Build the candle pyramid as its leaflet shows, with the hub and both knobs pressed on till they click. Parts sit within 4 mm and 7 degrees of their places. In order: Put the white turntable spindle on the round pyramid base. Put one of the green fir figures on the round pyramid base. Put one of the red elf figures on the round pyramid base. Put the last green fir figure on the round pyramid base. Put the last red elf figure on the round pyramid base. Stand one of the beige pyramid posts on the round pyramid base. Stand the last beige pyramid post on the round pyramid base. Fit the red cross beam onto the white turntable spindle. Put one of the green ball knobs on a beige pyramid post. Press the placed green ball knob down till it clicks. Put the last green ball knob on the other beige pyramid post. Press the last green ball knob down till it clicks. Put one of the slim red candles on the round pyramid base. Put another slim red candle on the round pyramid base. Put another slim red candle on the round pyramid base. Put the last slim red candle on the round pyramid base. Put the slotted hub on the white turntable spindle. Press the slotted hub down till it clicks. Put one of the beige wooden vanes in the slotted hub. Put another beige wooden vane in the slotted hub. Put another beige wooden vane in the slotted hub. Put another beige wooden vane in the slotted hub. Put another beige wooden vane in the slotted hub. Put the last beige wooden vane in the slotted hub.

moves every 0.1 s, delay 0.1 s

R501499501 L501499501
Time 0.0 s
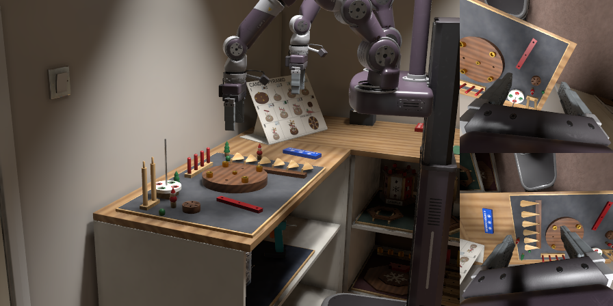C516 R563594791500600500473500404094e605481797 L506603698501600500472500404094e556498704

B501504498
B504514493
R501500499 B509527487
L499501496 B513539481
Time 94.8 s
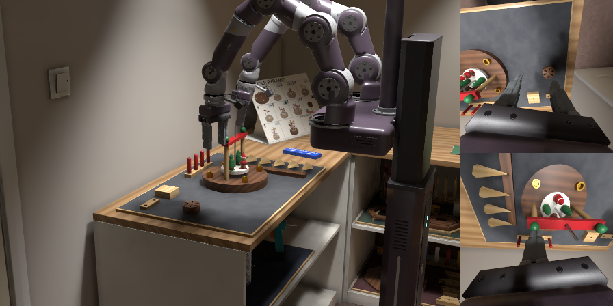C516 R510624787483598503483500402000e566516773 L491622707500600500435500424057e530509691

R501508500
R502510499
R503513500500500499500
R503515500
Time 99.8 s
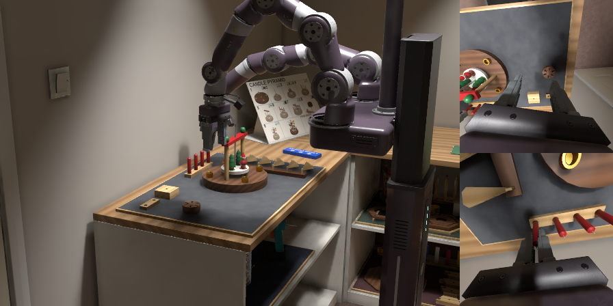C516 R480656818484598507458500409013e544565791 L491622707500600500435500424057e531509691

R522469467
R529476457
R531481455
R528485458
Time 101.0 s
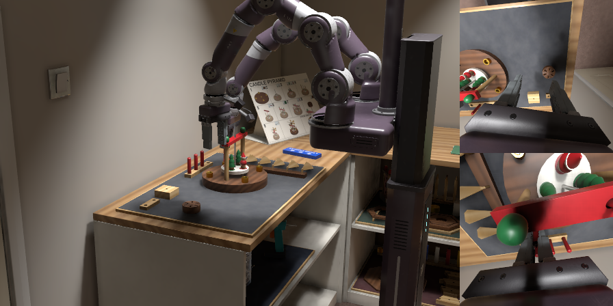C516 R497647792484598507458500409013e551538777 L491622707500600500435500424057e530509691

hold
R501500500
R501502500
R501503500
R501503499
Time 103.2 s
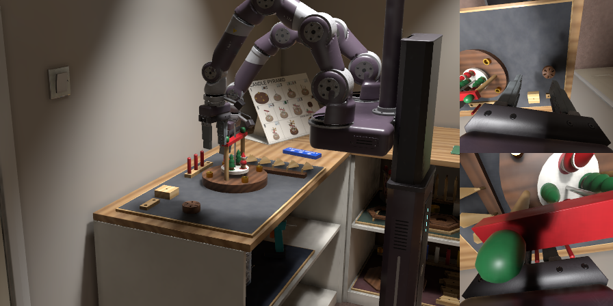C516 R497651792484598507458500409024e549541777 L491622707500600500435500424057e530509691

R488467509
R475474518500500500506
R460492527
R456509530500501500508
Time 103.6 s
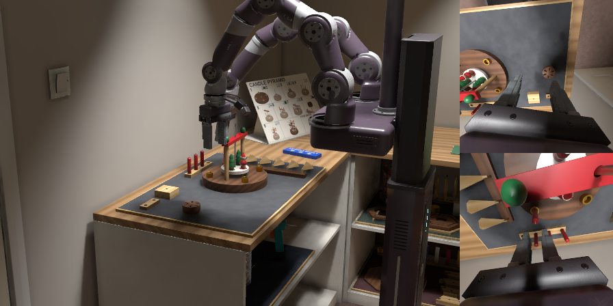C516 R491640796484598507458500409024e550537778 L491622707500600500435500424057e530509691

R462518526
R476520517
R491518507
R499513501
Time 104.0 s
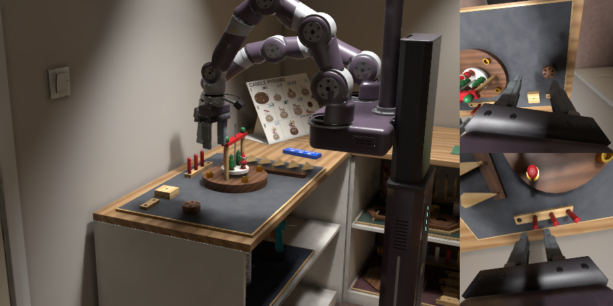C516 R475646807485599507457500410032e542557784 L490622707500600500435500424057e531509691

hold
hold
hold
hold
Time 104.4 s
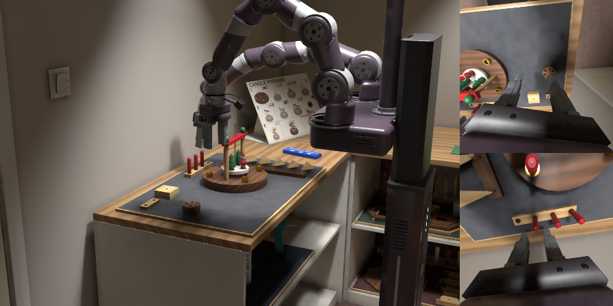C516 R474649807484598507457500410032e542560784 L491622707500600500435500424057e531509691

R501506501
R501513501500499500500
R501519500
R501521500
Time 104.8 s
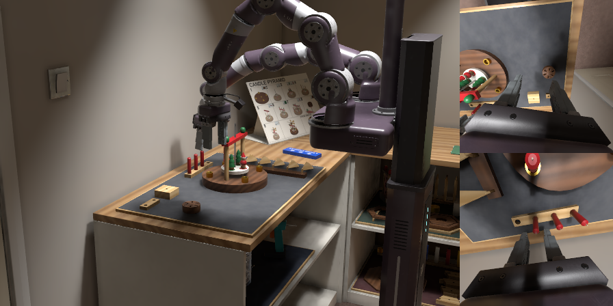C516 R474652808485599507458500409032e542563785 L491622707500600500435500424057e531509691

R501517500500500501500
R501511500
R502505499
hold
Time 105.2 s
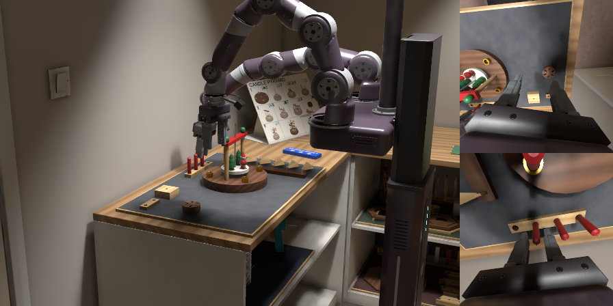C516 R474660808484598507458500409032e541570785 L491622707500600500435500424057e531509691

hold
R501499500500500500468
hold
hold
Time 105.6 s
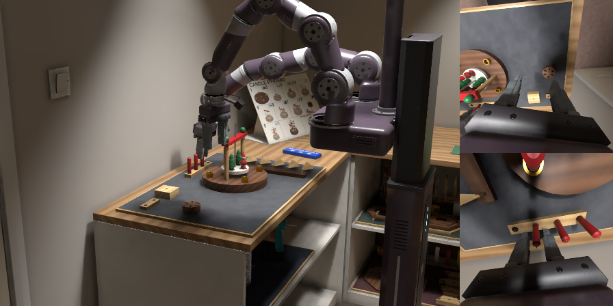C516 R474661808484598507458500409015e541570785 L491622707500600500435500424057e531509691

hold
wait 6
R502490500
R502479499
R504466489
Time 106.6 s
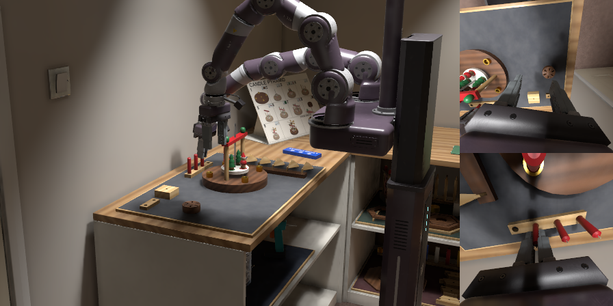C516 R474659808484598507458500409013e541568785 L491622707500600500435500424057e530509691

R507459477
R510461461
R512470448
R513480441
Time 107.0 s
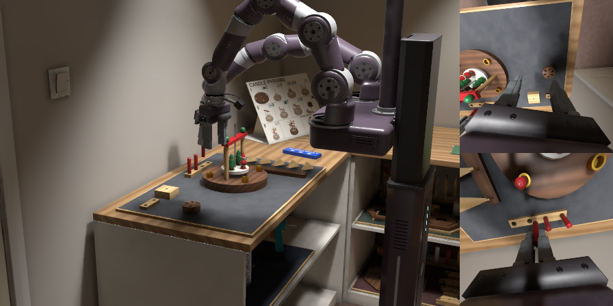C516 R476644798483598508458500409013e543550779 L491622707500600500435500424057e530509691

R513488438
R512494440
R510500445
R508512461
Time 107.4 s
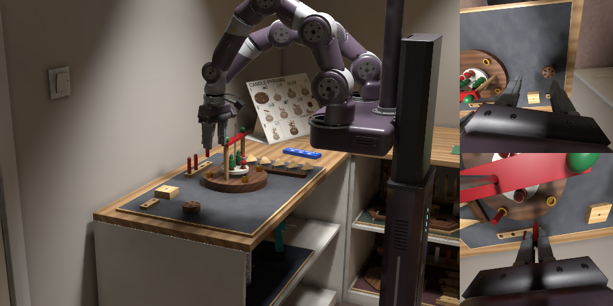C516 R481638773484598508458500409013e546539765 L491622707500600500435500424057e530509691

R505521478
R503519491
R502512498
R501505500
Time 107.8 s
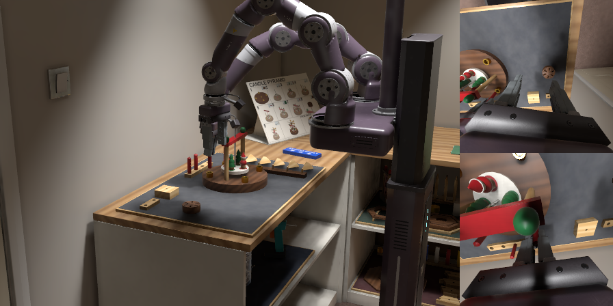C516 R483645761484598507458500409013e545543759 L490622707500600500435500424057e530509691

hold
hold
hold
hold
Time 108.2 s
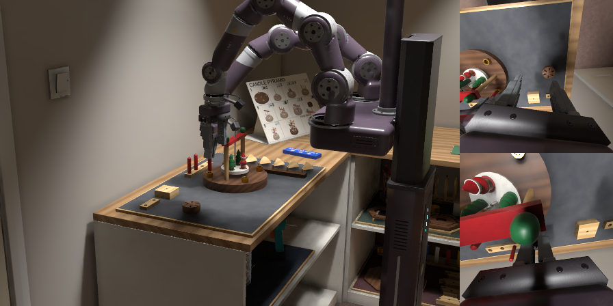C516 R483647761484598507458500409013e545544759 L491622707500600500435500424057e530509691

R501500501
R500502501
R500503500
R501503500
R501504500
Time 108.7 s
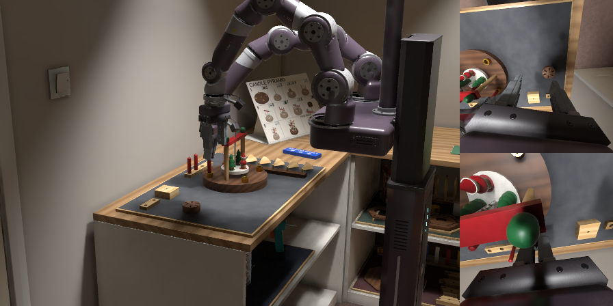C516 R483648761484598507458500409013e544545759 L491622707500600500435500424057e530509691

R501504500
R501504500
R501504501
R501504501
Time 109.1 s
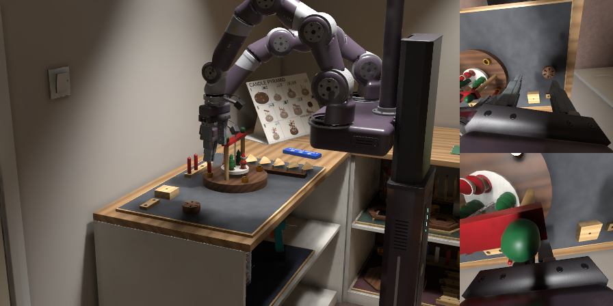C516 R483650761484598507458500409013e544546759 L491622707500600500435500424057e530509691

R501504500
R501503500
hold
hold
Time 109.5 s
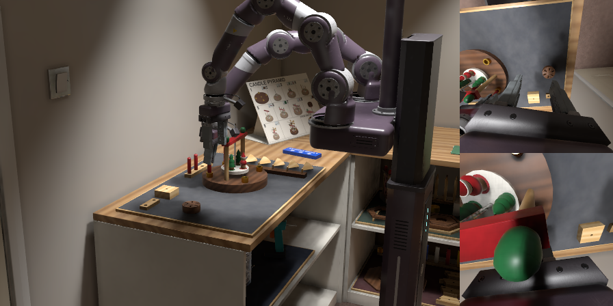C516 R483652761484598507458500409013e543548759 L491622707500600500435500424057e530509691

hold
R501499500500500500511
hold
hold
hold
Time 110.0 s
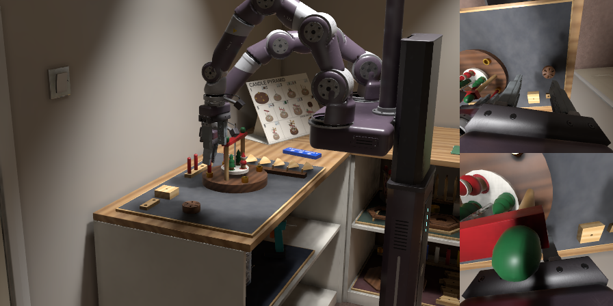C516 R483652761484598507458500409024e543548759 L491622707500600500435500424057e530509691

R502495501
R502487501
R500475504500501501500
R496464510501502502500
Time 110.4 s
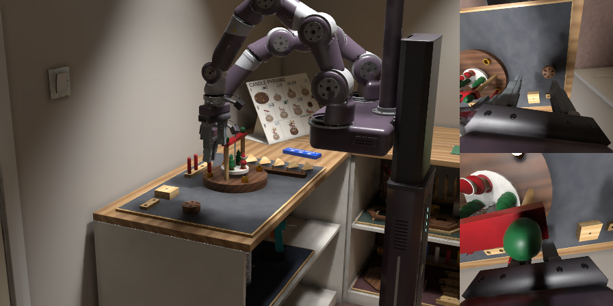C516 R483648762484598507458500409024e544546759 L490622707500600500435500424057e530509691

R491469525502505503504
R484487544503510505500
R479502555504512506504
R477507558505512507500
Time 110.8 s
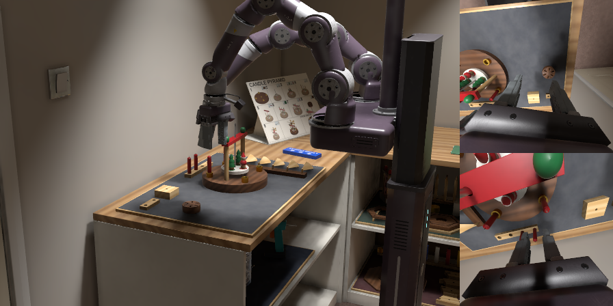C516 R478639775479597512449500414031e545541764 L491622707500600500435500424057e530509691

R480510552505511506500
R485514540504509505500
R491516525503506504500
R497516511
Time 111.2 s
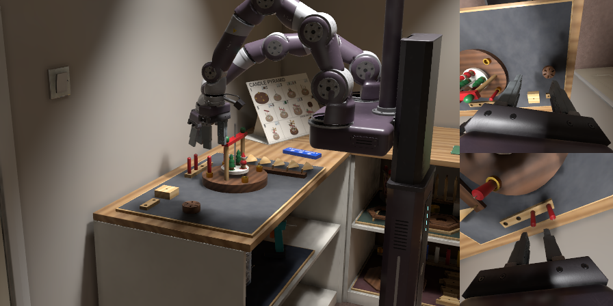C516 R469645795475595521437500423031e542551773 L490622707500600500435500424057e531509691

R500512503
hold
hold
hold
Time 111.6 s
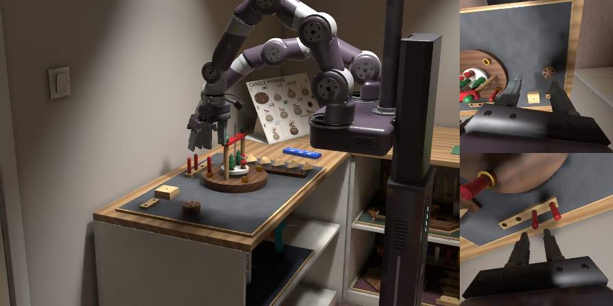C516 R469649797474594522436500423031e541556774 L491622707500600500435500424057e531509691

R501507500
R501514500
R502520500
R501521499500500501500
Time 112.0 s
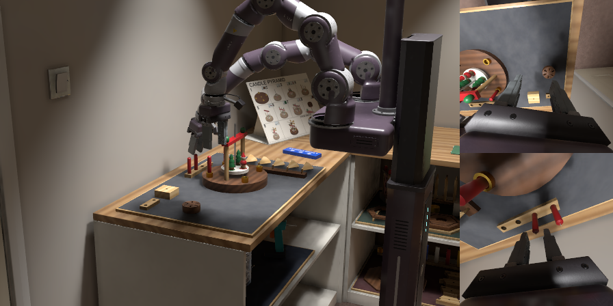C516 R469653797474594522436500423031e541559774 L491622707500600500435500424057e530509691

R501518499
R501511500
R502505500
hold
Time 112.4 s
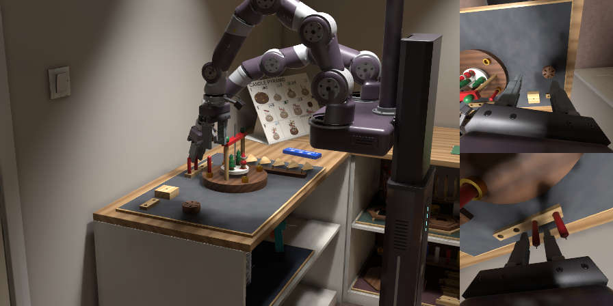C516 R469660796474594522436500423031e540565774 L491622707500600500435500424057e530509691

hold
R501499500500500500469
hold
hold
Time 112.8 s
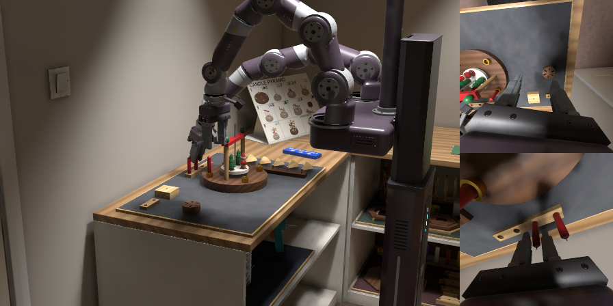C516 R469660796474594522436500423013e540566774 L491622707500600500435500424057e530509691

hold
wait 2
R501490500
R502479500
R506464500500501500500
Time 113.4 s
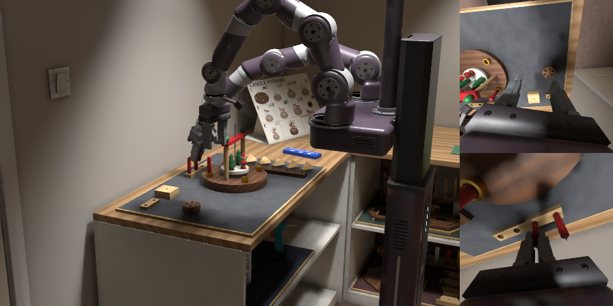C516 R469659796473594522436500423013e540565774 L490622707500600500435500424057e530509691

R512453501500502500500
R525450501500504500500
R539454502500506499500
R551464503500507499500
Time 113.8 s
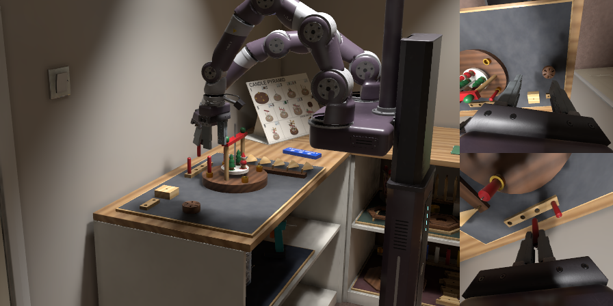C516 R474642797473593523434499425013e545546773 L490622707500600500435501424057e530509691

R558472504499509499500
R561477503499509498500
R562478503500509498500
R561482499500511499500
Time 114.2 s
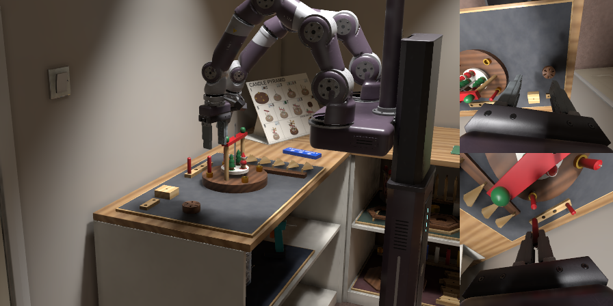C516 R497628798476594525426499433013e559526773 L491622707500600500435501424057e530509691

R560488493500513499500
R550505479500515498500
R537523466500516498500
R524535461500516499500
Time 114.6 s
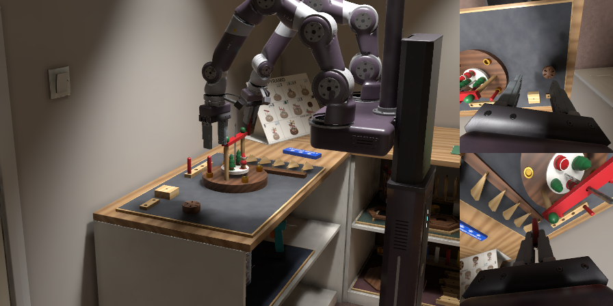C516 R521624794481594529415499448013e574517768 L491622707500600500435500424057e530509691

R515539465500513500500
R509536477499508500500
R505531489499504500500
R503520496
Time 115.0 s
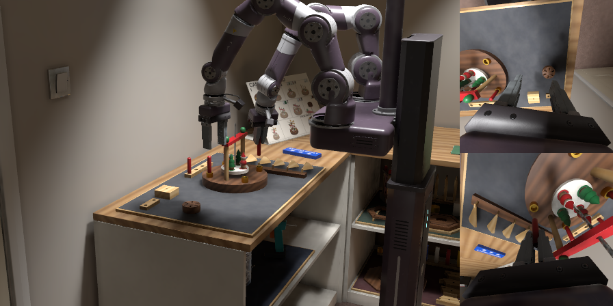C516 R528640781489594533406501465013e572527761 L490622707500600500435500424057e530509691

R502510499
R501504499
R501502500
hold
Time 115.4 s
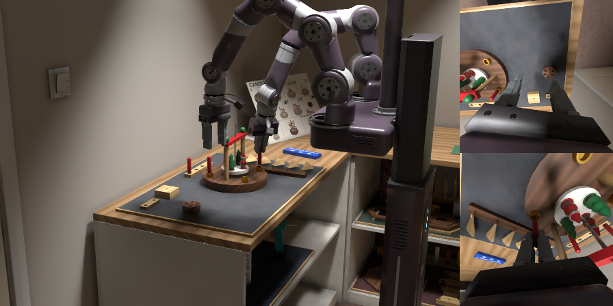C516 R528646779489594532406501466013e570532760 L491622707500600500435500424057e530509691

hold
hold
R501500499
R500501499
R500503499
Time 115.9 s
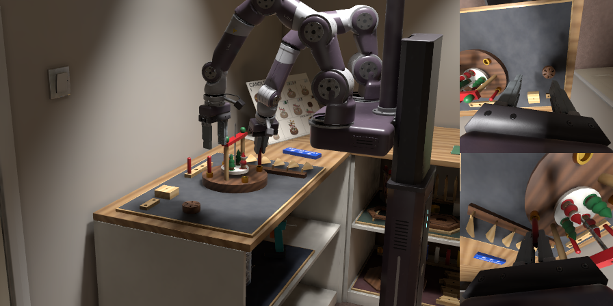C516 R528647779489594532406501466013e570533760 L491622707500600500435500424057e530509691

R501504500
R501505500
R501504500
R501504500500500501500
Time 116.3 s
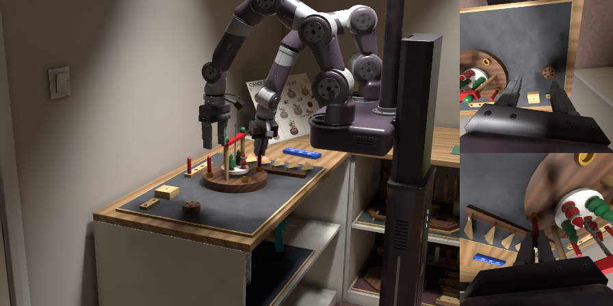C516 R528649779489594533406501466013e569534760 L491622707500600500435500424057e530509691

R501505500
R501505500
R501504500
R501503500
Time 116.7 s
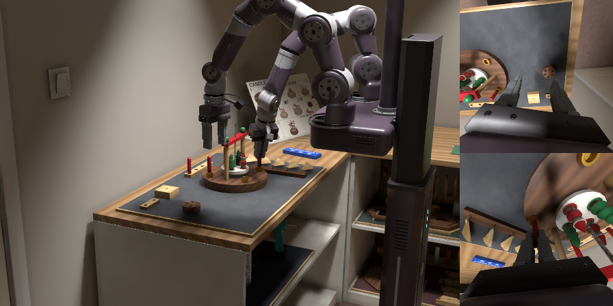C516 R528651779488594533406500466013e569536760 L491622707500600500435500424057e530509691

hold
R501499500
hold
hold
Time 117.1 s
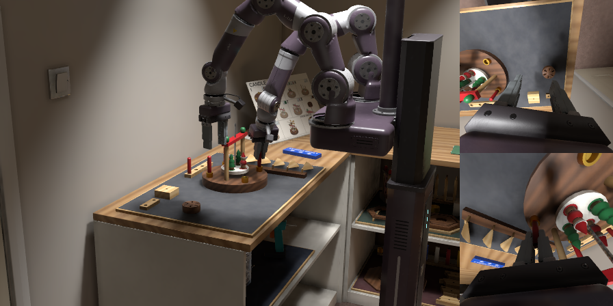C516 R528652779488594533406500466013e569537760 L491622707500600500435500424057e530509691

hold
hold
hold
R501499500500500500511
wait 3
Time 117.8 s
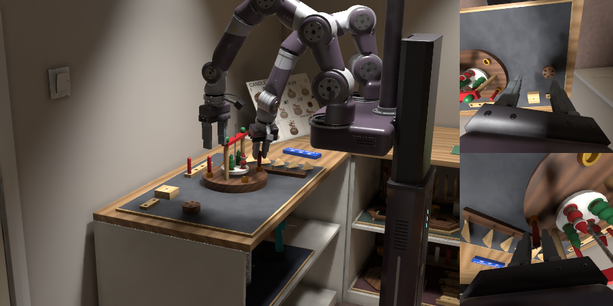C516 R528652779488594533406500466024e569537760 L491622707500600500435500424057e530509691

hold
R501494499
R501485499
R500471500
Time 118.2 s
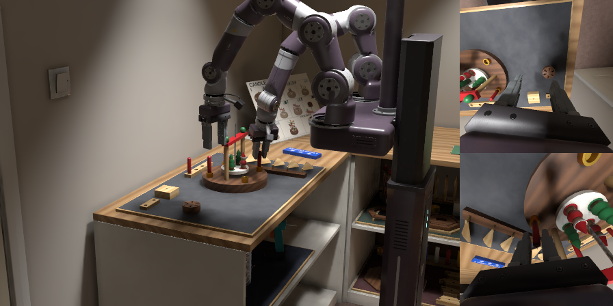C516 R528651779488594533406500466024e569536760 L491622707500600500435500424057e530509691

R499458501
R491450503500499500500
R480449506500497499503
R466456510500494499500
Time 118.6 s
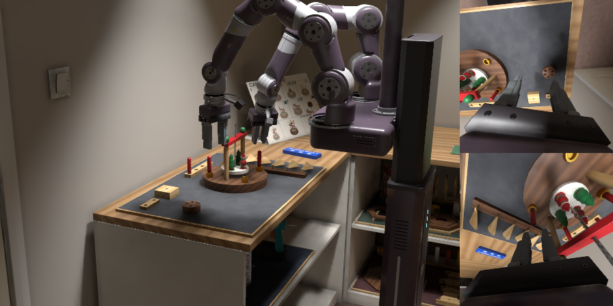C516 R526635780487594532406499465024e574524760 L491622707500600500435500424057e530509691

R454467512500491499500
R447482510500489500500
R442496507500487500503
R441507504500485500500
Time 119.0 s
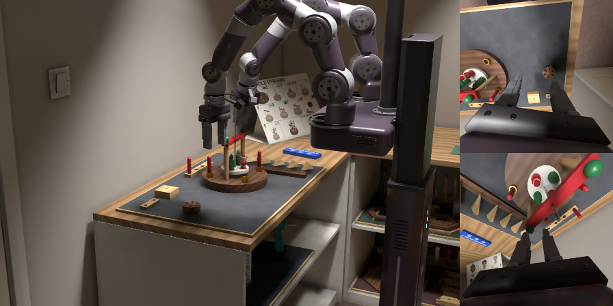C516 R508621784485594530411500454027e568520763 L490622707500600500435500424057e530509691

R441512502500485501500
R442516501500485502500
R445519501500485502500
R452526502500487501500
